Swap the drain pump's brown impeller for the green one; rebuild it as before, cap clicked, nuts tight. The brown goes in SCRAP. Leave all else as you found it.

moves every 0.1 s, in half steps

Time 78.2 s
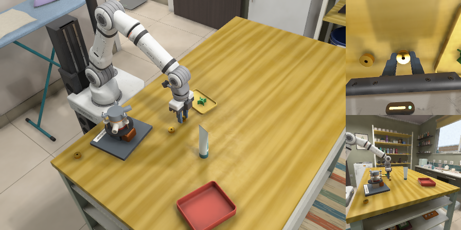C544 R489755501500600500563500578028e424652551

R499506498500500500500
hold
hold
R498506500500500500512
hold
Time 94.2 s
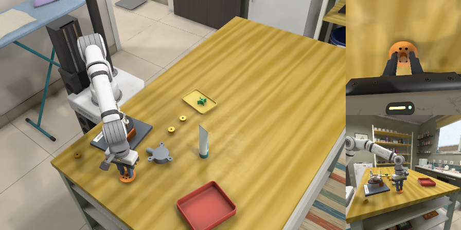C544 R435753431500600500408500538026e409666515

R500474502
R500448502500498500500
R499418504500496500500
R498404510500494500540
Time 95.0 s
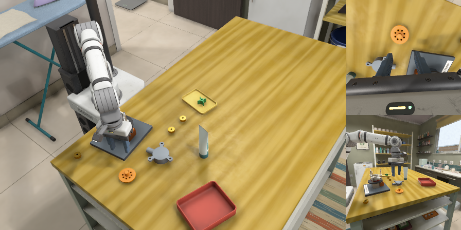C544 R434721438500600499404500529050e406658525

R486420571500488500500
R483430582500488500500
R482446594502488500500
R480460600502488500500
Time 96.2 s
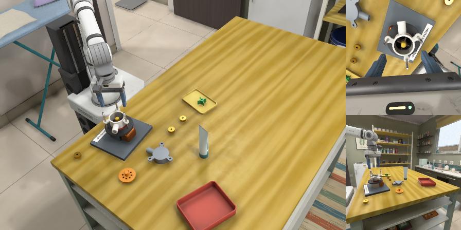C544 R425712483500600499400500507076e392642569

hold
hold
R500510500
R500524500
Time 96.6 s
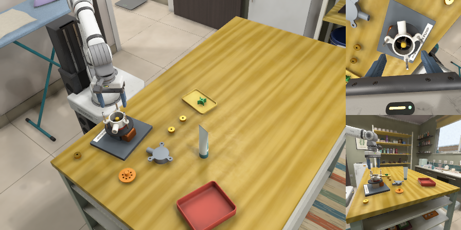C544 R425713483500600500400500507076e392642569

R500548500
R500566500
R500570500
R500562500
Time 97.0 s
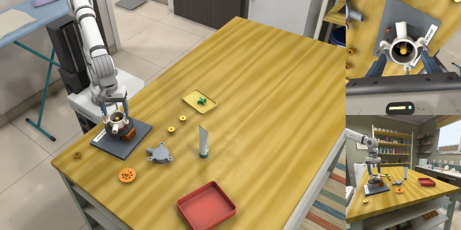C544 R425725483500600500400500507076e393642567

R500546500
R500530500
R500514500
hold
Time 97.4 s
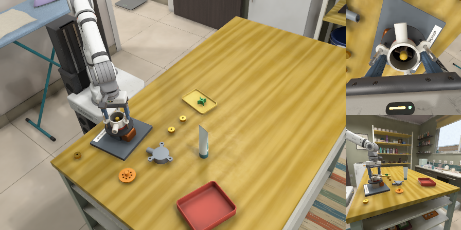C544 R425731483500600500400500507076e394642565

hold
R500500500500500500460
R500500500500500500460
R500500500500500500460
R500500500500500500460
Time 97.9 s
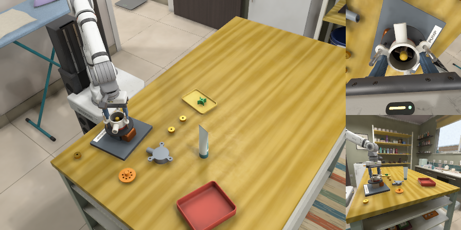C544 R425731483500600500400500507064e394642565

R500500500500500500490
R500500500500500500490
R500500500500500500490
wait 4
R500480500
R500458500
R500432500
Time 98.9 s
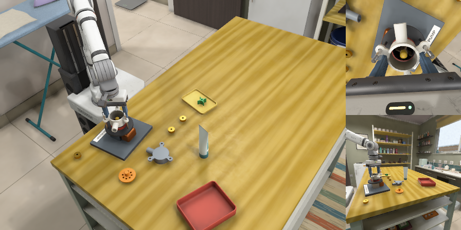C544 R425727482500600500400500507064e393642566

R500418502
R500410500
R503410505
R522418520
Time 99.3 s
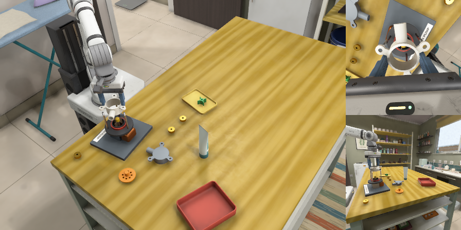C544 R425710483500600499400500507064e392642570

R543428540
R564446558
R574464566
R579484570
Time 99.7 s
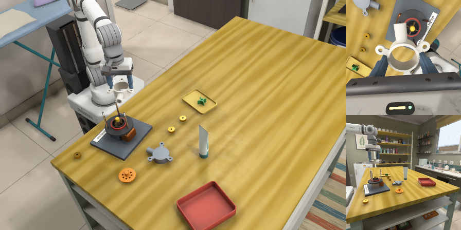C544 R436699493499600499400499507064e391641575

R581504572502500499500
R577526569
R572546566
R562566557
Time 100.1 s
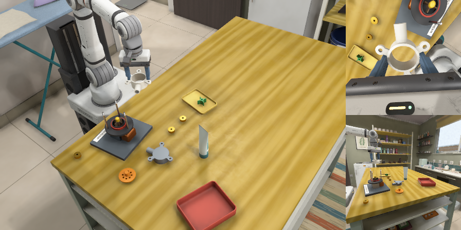C544 R451703507499600499400499507064e390641577

R554582549
R544594538
R536600530
R526602521
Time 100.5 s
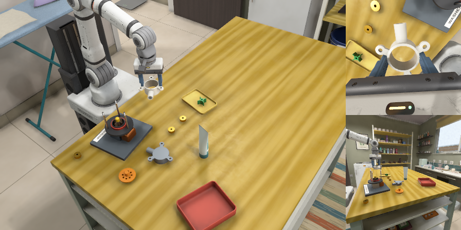C544 R460720515499600500400499507064e392641575

R519604515
R512602511
R506594508
R503580503
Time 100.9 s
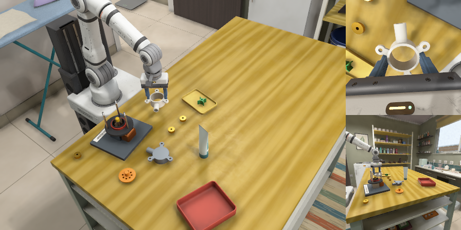C544 R463741518500600500400500507064e398642571

R502566500
R500548500
R500532500
R500516500
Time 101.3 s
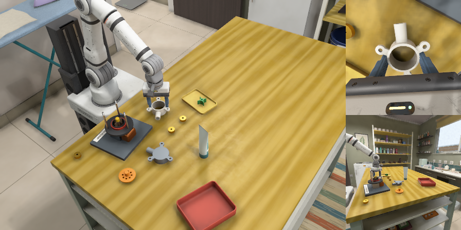C544 R463752518500600500400500507064e402643568

hold
hold
R500506500500500500512
hold
hold
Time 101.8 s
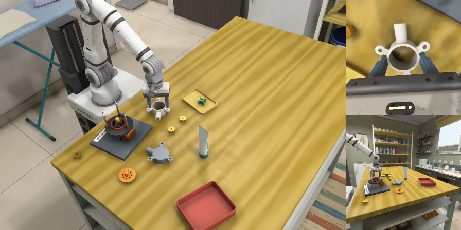C544 R463752518500600500400500507069e402643567

hold
hold
hold
R500482500
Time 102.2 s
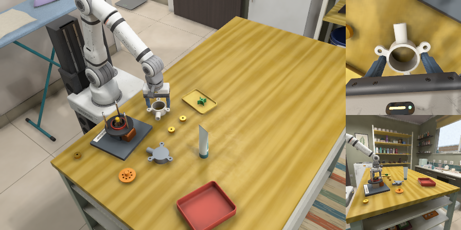C544 R463752518500600500400500507076e402643567

R500456500
R498424500
R495400497
R486386488500500500460
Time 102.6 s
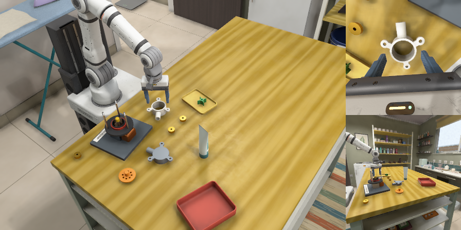C544 R463739518500600500400500507076e397642571

R476384479500500500460
R463392468500500500460
R450402454500502500460
R436418442500500502463
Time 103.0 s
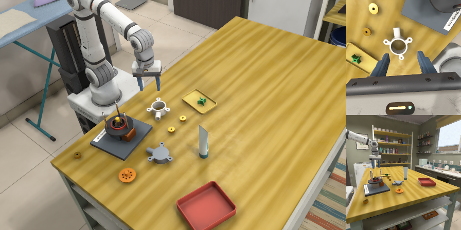C544 R456717512501600500400501507056e391641576

R427436432500500502500
R418456425
R411474419
R411494419
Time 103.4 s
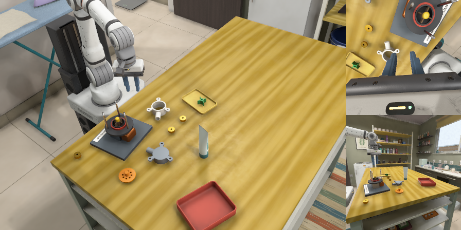C544 R441707497500600500400500507028e390641576

R413510420
R427522432
R447526449
R470524472
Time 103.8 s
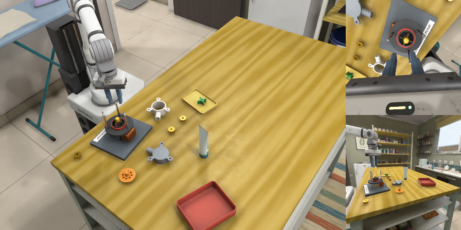C544 R426710483500600500400500508028e392642570

hold
R497504497
hold
hold
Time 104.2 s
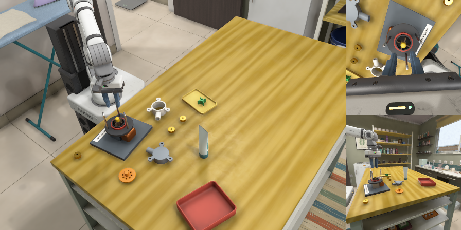C544 R424712482500600500400500507028e392642569

R502512500
R502526500
R502550500
R500568498
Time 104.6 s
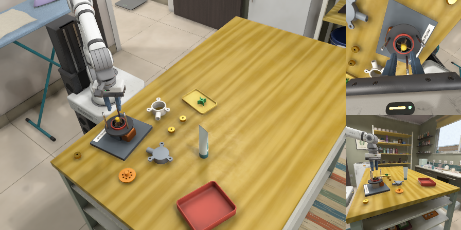C544 R425719482500600500400500507028e392642568

R500572500
R500562500
R500546500
R500532500
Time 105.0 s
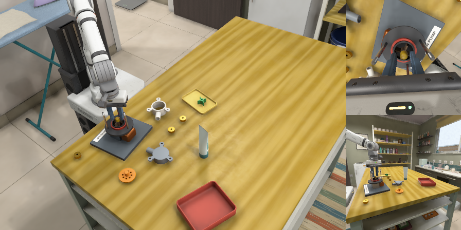C544 R425730482500600500400500507028e394642565

R500516500
hold
hold
R500500500500500500472
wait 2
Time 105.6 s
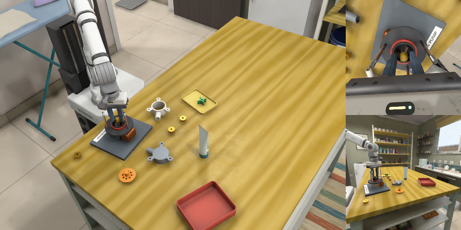C544 R425732482500600500400500507027e394642565

hold
hold
hold
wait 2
R500492500
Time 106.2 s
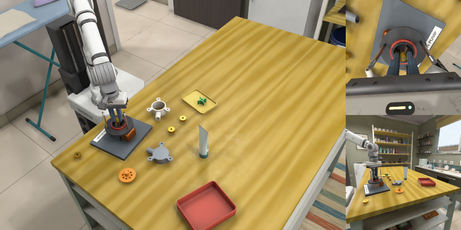C544 R425732482500600500400500507015e394642565

R502486500
R502478500
R502470500
R502462500
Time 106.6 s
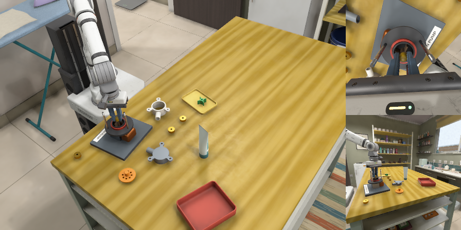C544 R425729482500600500400500507015e393642565

R500478500
R499492498
hold
hold
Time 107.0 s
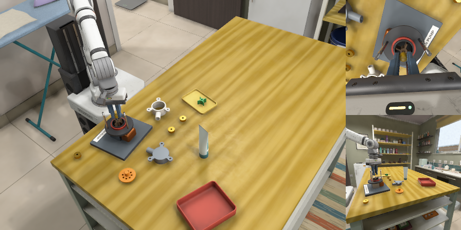C544 R425726482500600500400500507015e393642566

hold
R500480500
R500458500
R500432500
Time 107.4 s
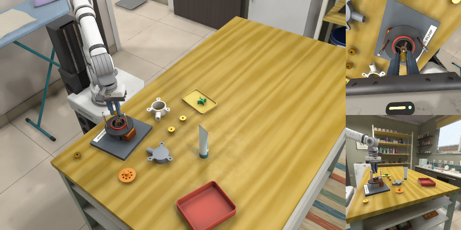C544 R425721482500600500400500507015e393642567

R500420498500502500500
R495410480500508500500
R490408460502516500500
R483412436502522500500
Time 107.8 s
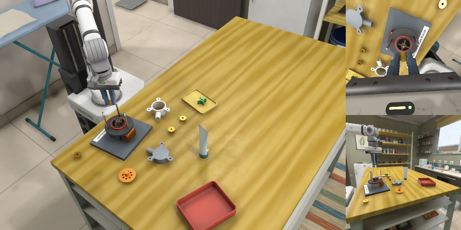C544 R423703477500600500401500515015e393642566

R481422423500528500500
R477436412500530500500
R475452403500532500500
R474484394500532500500
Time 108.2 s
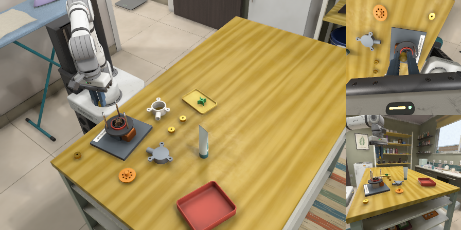C544 R419690459500600500406500535015e396645551

R473518396500532500500
R476556409500532500500
R482582425498532500500
R487600445498532501500
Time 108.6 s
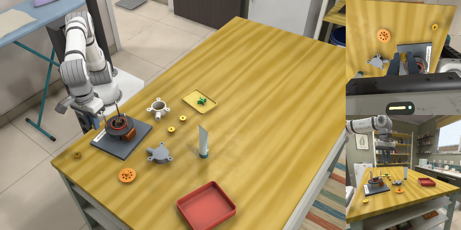C544 R415702442500600500416500555015e397652534

R490606460500532500500
R491610471500532500500
R493612478500532500500
R496614484498530500500
